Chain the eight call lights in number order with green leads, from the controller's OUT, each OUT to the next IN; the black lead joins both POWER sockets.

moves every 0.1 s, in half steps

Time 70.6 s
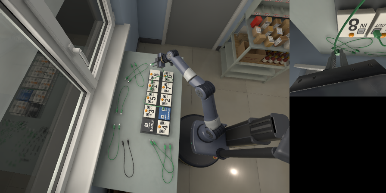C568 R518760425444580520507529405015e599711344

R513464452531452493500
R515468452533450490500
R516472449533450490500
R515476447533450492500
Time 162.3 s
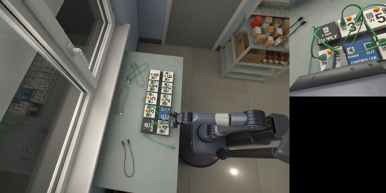C568 R535773306443582507513500599015e643687291

R499502498
R499506498499500498500
R499510498
R499510498499500498500
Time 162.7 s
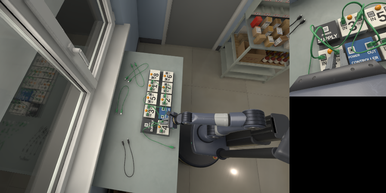C568 R535775306444583507513500599015e642687291

R499512498
R500512500
R500514500
R500514500
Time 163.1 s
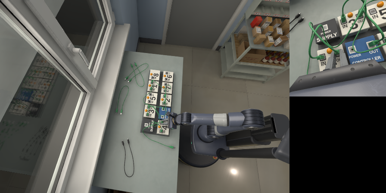C568 R535777305444583507513500599015e641687291

R500516500
R500518500
R500518500
R498524501
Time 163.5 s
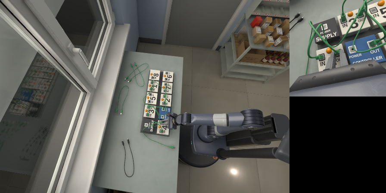C568 R535779305443582507513500599015e640686291

R498526501
R498520501
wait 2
R498514501
R498508501
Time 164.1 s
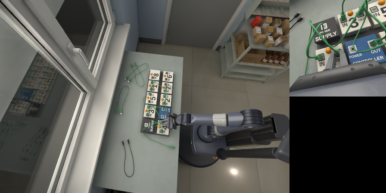C568 R535779305443582507513500599015e639687291

R500500500
R500492500
R500490500
R500488500
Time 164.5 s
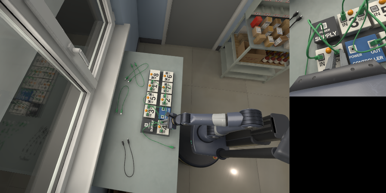C568 R535779305445583507513500599015e639687291

hold
R500488500499500502500
hold
R500488500
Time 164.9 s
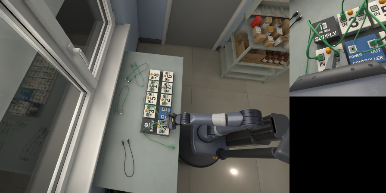C568 R535779305445583507513500599015e639687291

R500490500
R500500500
R500510500
R500516500
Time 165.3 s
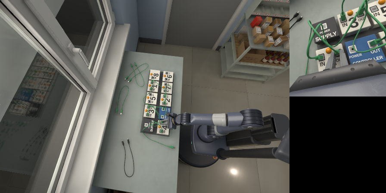C568 R535779305444583507513500599015e639686291

R500520500
hold
hold
R500512500
R500506500499500496517
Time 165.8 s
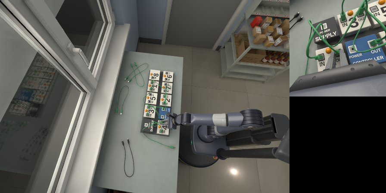C568 R535779305443582507513500599015e639687291

R500502500
R500500500
R502498501
R502498501500500500500
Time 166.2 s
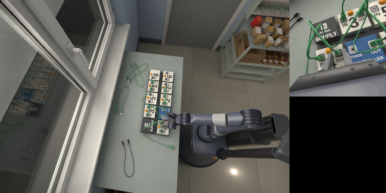C568 R535779305444583507513501599032e639687291

R506490500
R514480498
R522458497
R527434498
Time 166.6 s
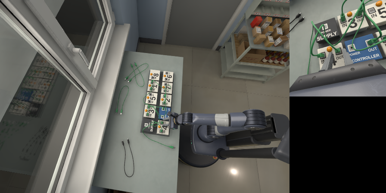C568 R538774305444583507513501599032e645687291

R527408498
R520398498
R512402498
R504420499
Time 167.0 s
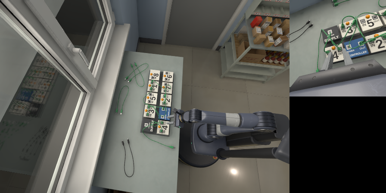C568 R542754304444583507513500599032e657689289

R500444500
R501466502
R501484502
hold
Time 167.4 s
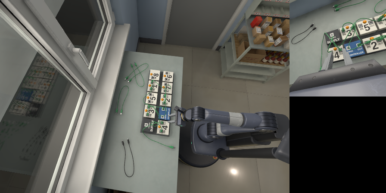C568 R542745304444583507513500599032e658690289

R498500501
hold
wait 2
R500500492
R500500479499500496500
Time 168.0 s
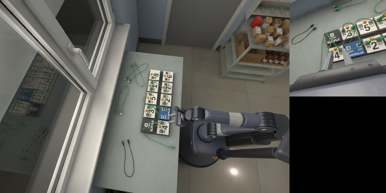C568 R542745304444583507513500599032e658690289

R500502458498500488500
R499506442497500476500
R498510432492500461500
R499512427491502448500
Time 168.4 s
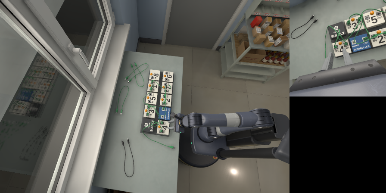C568 R542746292460592505513501599032e650688293

R499518429490502445500
R500526431489502443500
R499536435490502440500
R499544440490502440500
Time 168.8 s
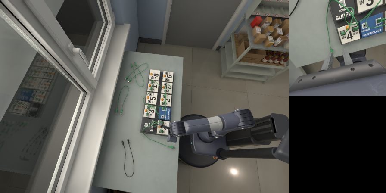C568 R542751277502600499516501599032e624687291

R501554449489502443500
R502560458489502443500
R504566463489502443500
R507574467490502445500
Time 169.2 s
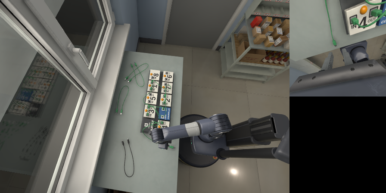C568 R542764267544589492518500598032e598694286

R511576474493502462500
R513570481496502480500
R514552490
R510532497499500498500
